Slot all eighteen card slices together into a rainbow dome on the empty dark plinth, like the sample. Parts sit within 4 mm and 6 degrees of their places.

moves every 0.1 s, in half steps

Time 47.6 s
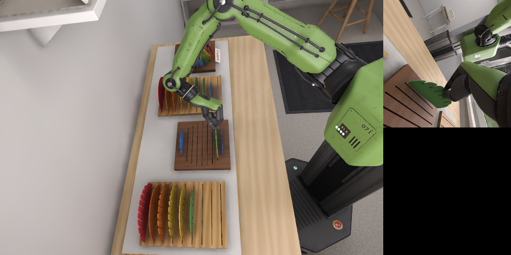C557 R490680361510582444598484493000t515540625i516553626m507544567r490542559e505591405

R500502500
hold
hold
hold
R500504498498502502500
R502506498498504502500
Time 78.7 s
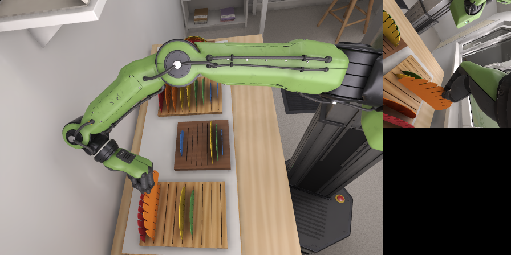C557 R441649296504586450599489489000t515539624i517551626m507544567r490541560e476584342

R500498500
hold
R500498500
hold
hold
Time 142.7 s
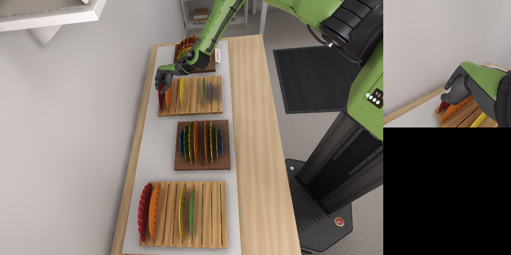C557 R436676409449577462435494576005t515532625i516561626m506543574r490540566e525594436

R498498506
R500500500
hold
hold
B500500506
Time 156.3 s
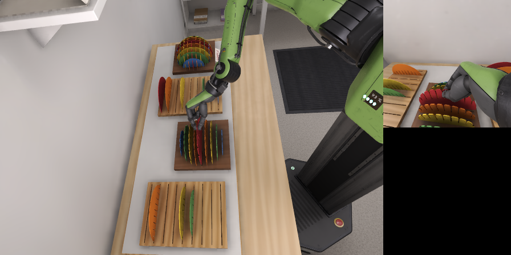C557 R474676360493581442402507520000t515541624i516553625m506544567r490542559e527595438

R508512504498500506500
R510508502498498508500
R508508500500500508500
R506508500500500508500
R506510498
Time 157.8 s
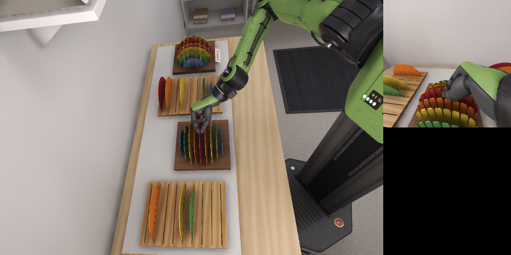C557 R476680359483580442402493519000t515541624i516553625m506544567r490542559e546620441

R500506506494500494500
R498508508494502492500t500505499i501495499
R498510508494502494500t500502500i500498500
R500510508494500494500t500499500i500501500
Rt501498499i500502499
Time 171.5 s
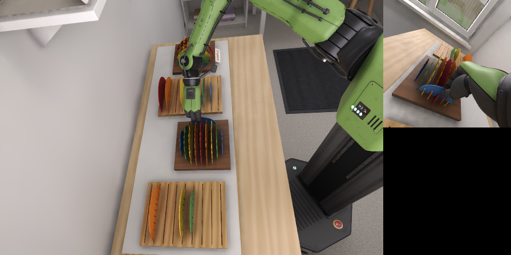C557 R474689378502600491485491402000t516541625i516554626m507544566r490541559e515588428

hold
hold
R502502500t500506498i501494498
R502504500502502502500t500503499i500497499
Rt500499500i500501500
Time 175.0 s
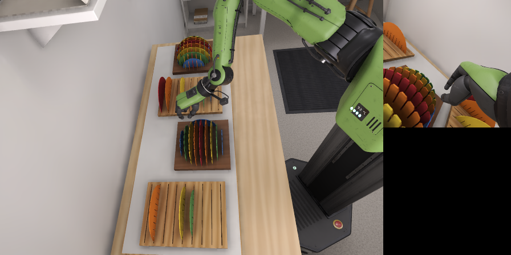C557 R462682376476597499404477484005t515532624i516561626m506544574r490540566e516588429

R502506504
hold
hold
B500500499
B500500491
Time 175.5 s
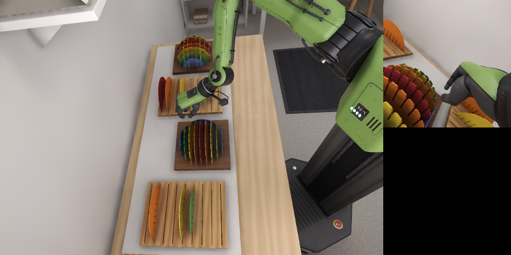C557 R463683377477597500404477485005t515532624i516561626m506544574r490540566e516588429

B500500475
B500500457
R502500504 B500500443
B500500435
B500500432
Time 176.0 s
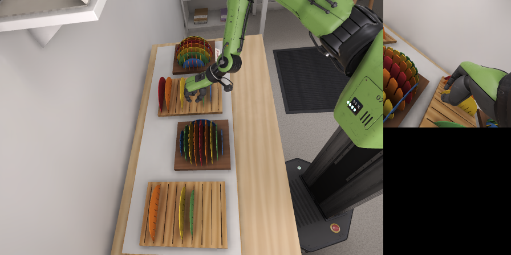C557 R470683396477597503403477498005t515532624i516561626m506544574r490540566e532588442

B500500436
B500500445
B500500458
B500500475
hold
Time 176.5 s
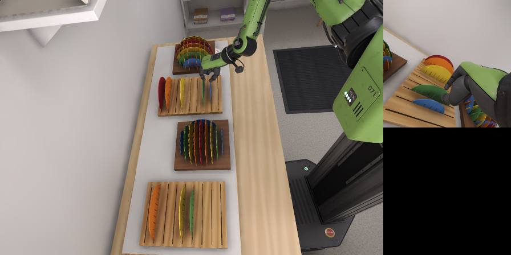C557 R485683423478597507404477518005t515532624i516561626m506544574r490540566e553588454

R498498496
hold
hold
hold
hold
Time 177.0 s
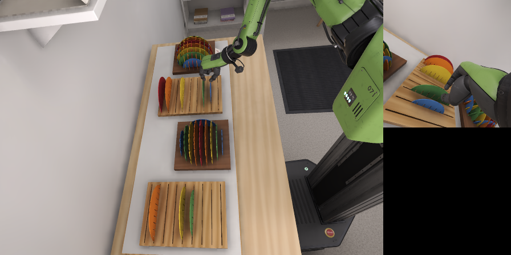C557 R485683423478597507404477518005t515532624i516561626m506544574r490540566e553588454

R502512502498498496500
R504526506496496492500
R506538508493494486500
R506544510491494484500
R504538508493496484500
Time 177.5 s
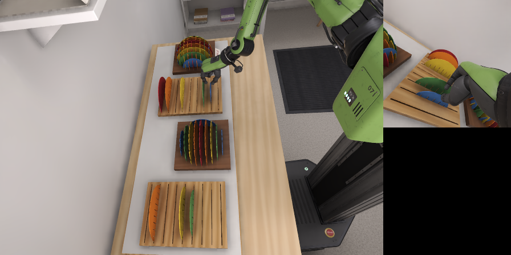C557 R487690424486599502402486515005t515532624i516561626m506544574r490540566e550589453

R500528502498498488500
R500518498500500490500
R500514498
R500508500500502496500
R500504500
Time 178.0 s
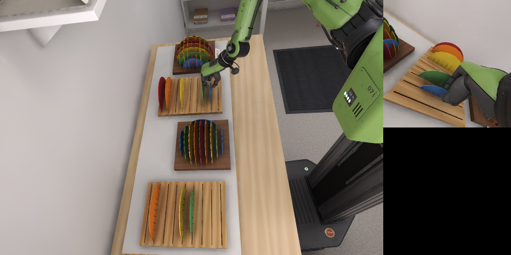C557 R487695424494600501401494515005t515532624i516561626m506544574r490540566e543587449

hold
Rt500504500i500495500
Ri500494500
Rt500504500i501494500
Rt500504500i501494499
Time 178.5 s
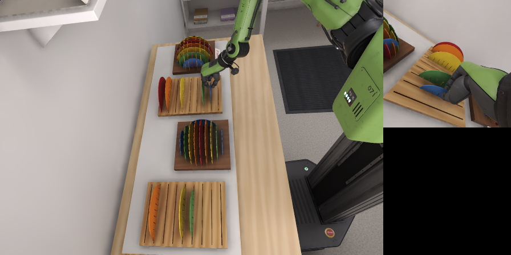C557 R487695424494600501401494516000t515536624i516556626m506544574r490540566e542586448

Rt500504500i501495499
Rt500504500
Rt500502499
Rt501504498i501495498m500500498r500500498
Ri501494498m500500497r500500497
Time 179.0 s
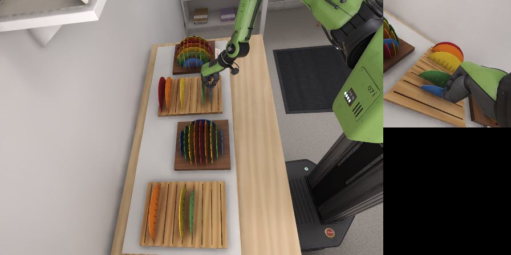C557 R487695424494600501401494516000t515538624i517553626m506544574r490540566e542586448

Rt500505498m500500497
Rm500500497r500500497
Rm500500497r500500497
Rm500500497
Rm500500497r500501498
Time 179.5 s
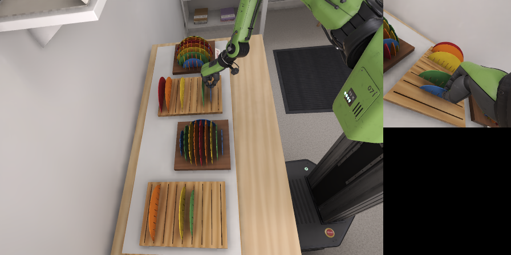C557 R487695424494600501401494516000t515539624i517552625m506544568r490540561e542586448

R500492498e500492500
R500478498e500478500
R500462500e502466502
R500450500e508458506
R502442500e516458509
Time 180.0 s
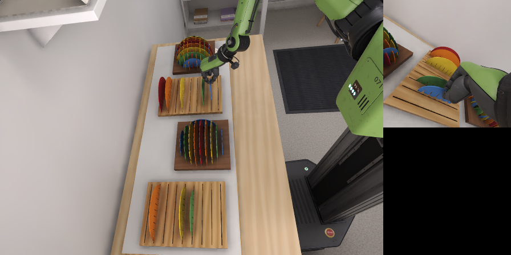C557 R487687424494600501401494516000t515539624i517552625m506544566r490541559e543580448

R502444500e512458508
R500450500e504456504
R500452500e500456500
R500450500e504456502
R500450500e504456502
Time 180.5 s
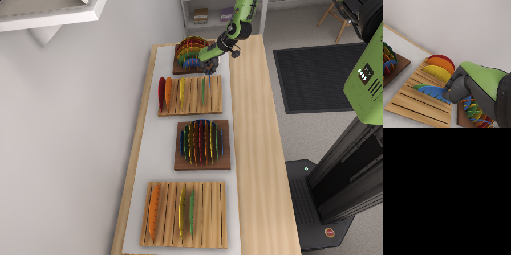C557 R487673424493600500401493515000t515539624i517552625m506544566r490541559e544568449

R502452502e500456500
R502458502e494454496
R500468500e486456491
R500484498e488474492
hold
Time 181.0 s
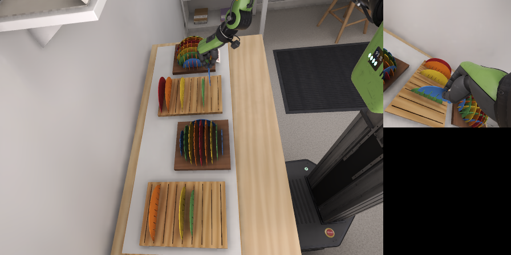C557 R487665424495600501401494516000t515539624i517552625m506544566r490541559e542557448

hold
R500500500t501505499
hold
hold
B500500505
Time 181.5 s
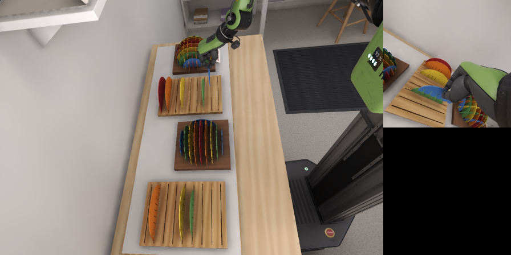C557 R487666424494600501401494516000t515539624i517552625m506544566r490541559e542557448

B500500515
B500500530
R498500498 B500500544
R496498496 B500500556
B500500565
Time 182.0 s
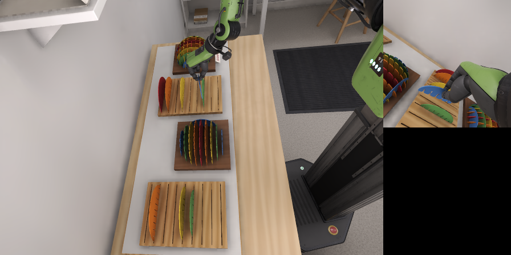C557 R475665406494600500400494501000t515539624i517552625m506544566r490541559e529557439

R498500496500498500500 B500500571
B500500574
B500500574
R502500500500500500500 B500500572
B500500568
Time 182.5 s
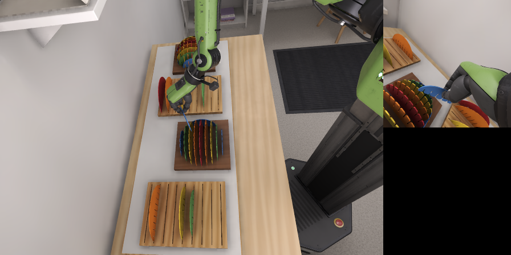C557 R461666368495600498404495473000t515539624i517552625m506544566r490541559e504556414

B500500560
B500500550
B500500537
B500500523
R500498504 B500500509
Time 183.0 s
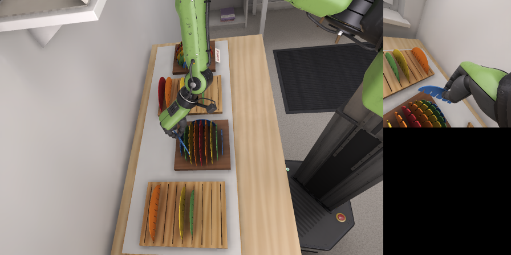C557 R458666346495600498409495460000t515539624i517552625m506544566r490541559e492557396

hold
hold
hold
hold
hold
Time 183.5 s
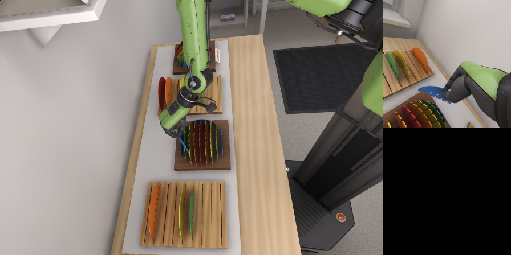C557 R458665347495600497409495460000t515539624i517552625m506544566r490541559e492557397

R504500496502492498500
R510500494502484496500
R514500489502472494500
R519498485504462492500
R523496483502454494500
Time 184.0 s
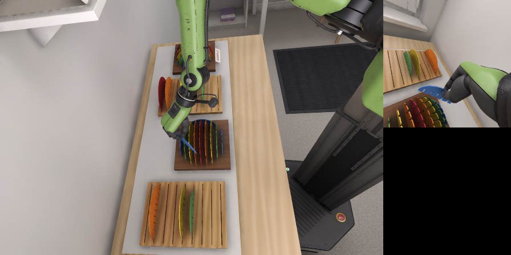C557 R462665344500600499421500439000t515539624i517552625m506544566r490541559e493557399

R523494483500452494500
R523490483498450496500
R523486483496450498500
R523484483494452500500
R523482485492452502500
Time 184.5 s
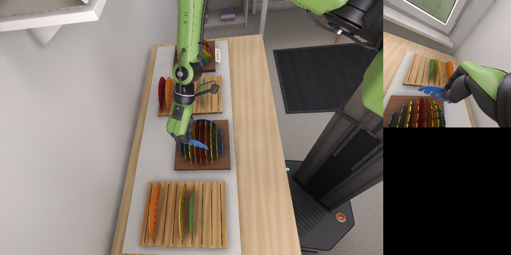C557 R468662340503600497456499410000t515539624i517552625m506544566r490541559e496558404

R522482487490456504500
R520484489490462504500
R514486493492472502500
R510490496494480502500
hold
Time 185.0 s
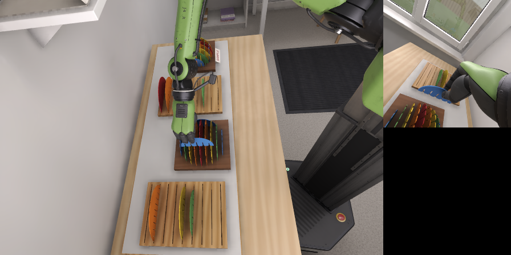C557 R472659338501600491482491402000t515539624i517552625m506544566r490541559e498559407

hold
hold
R500502500
R500514500t502505498e500512498
R500528500e500528498
R500542498e500538498
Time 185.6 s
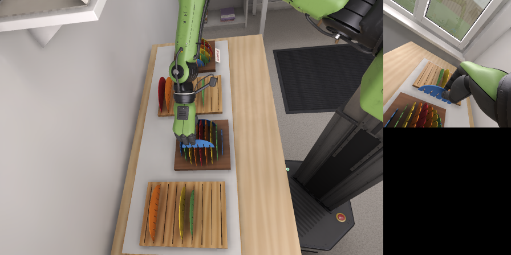C557 R472663338501600491483491402000t516539624i517552625m506544566r490541559e498562407

R500552498e500546500
R500554498e500546500
R498552498e500546500
R498550496e500544498
R498550496e500544498
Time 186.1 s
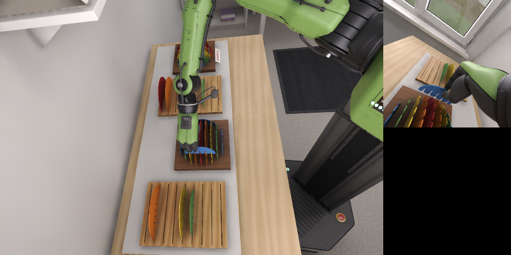C557 R472676338501600491482491402000t516539624i517552625m506544566r490541559e498575408

R498550496e500544500
R498550496e500544500
R498550494e500544500
R498544494e500542498
R498532494e500536496
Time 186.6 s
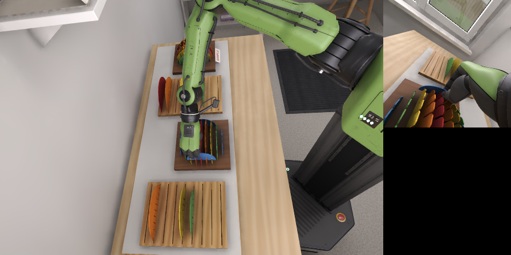C557 R472688338501600491482491402000t516539624i517552625m506544566r490541559e498587407

R498516496
hold
hold
hold
hold
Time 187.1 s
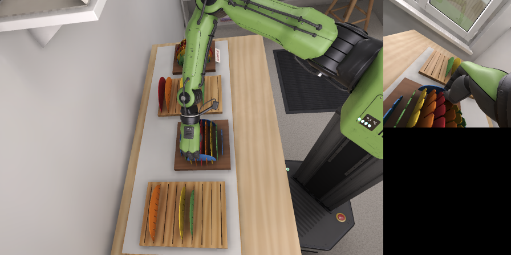C557 R472689337501600491482491402000t516539624i517552625m506544566r490541559e498589407

R500504500502500502500t500504499
R502506500504502504500t500502500i500498500
R502502500502500502500t500499500i500501500
R500496500498498496500t501498500i500502500
R498480498492492488500t501497499i500503499
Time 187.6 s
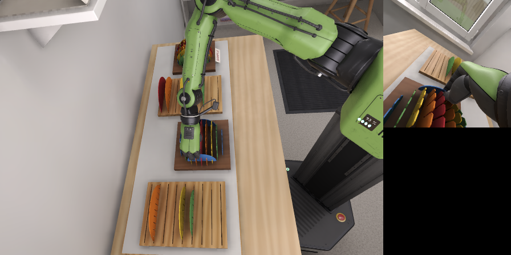C557 R472689337502600491483491402000t516536624i517552626m506544566r490541559e498589407

R498468496489488484500t500497500i499508501
R498472490t500497500i499505499
R499484486500500500500t499499501i499505500m500500502r500499503
R501500486504506508500t499499500r500499504
R502514490511510514500i499503500m500500502r500499505
